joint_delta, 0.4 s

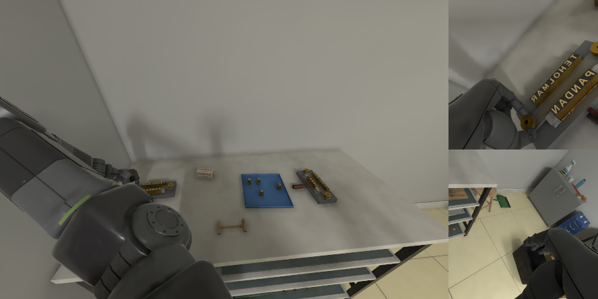R joints 18 78 29 128 -93 103 -147, 318 -387 312, 1 0 -100, 100 0 1, 96, tips 15 -12 123, 21 106 124, 4 106 125, -13 107 122, -28 104 102. L joints 47 132 -119 93 -135 -15 -108, -27 730 48, -1 0 -100, -65 -76 1, 9, tips 16 -30 124, 16 -64 126, 7 -45 63, -10 -42 56, -22 -42 51. Torso joints 314. Base. Head 56 32. Camera 51 75 576, 47 70 -54, 82 -57 -2

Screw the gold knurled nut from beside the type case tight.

L581550554583575768557504t500503500i500497500m500500500r500501501l501501501 B500500500
